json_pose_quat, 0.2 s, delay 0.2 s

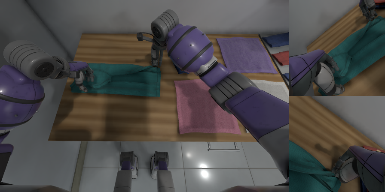R 541 -51 789, -37 2 -93, 93 -5 -38, 0, tips 15 51 119, 23 53 125, 4 52 124, -13 49 122. L 399 235 836, -20 2 -98, -97 10 20, 42, tips 14 -19 124, 21 -75 125, 4 -75 125, -12 -76 122. Base. Head 0 66. Camera 155 0 1262, 41 0 -91, 0 -100 0
{"right": {"position": [0.541, -0.051, 0.789], "rotation": [0.140, -0.712, -0.676, 0.130], "gripper": 0.000, "thumb": [0.015, 0.051, 0.119], "index": [0.023, 0.053, 0.125], "middle": [0.004, 0.052, 0.124], "ring": [-0.013, 0.049, 0.122]}, "left": {"position": [0.399, 0.235, 0.836], "rotation": [0.069, 0.666, -0.739, -0.075], "gripper": 0.042, "thumb": [0.014, -0.019, 0.124], "index": [0.021, -0.075, 0.125], "middle": [0.004, -0.075, 0.125], "ring": [-0.012, -0.076, 0.122]}, "base": [0.000, 0.000, 0.000], "head": [0.001, 1.150]}

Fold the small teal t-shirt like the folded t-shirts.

{"right": {"position": [0.542, -0.050, 0.805], "rotation": [0.104, -0.718, -0.682, 0.098], "thumb": [0.018, 0.066, 0.111], "index": [0.020, 0.037, 0.117], "middle": [0.004, 0.045, 0.121]}, "left": {"thumb": [0.015, -0.019, 0.124]}}
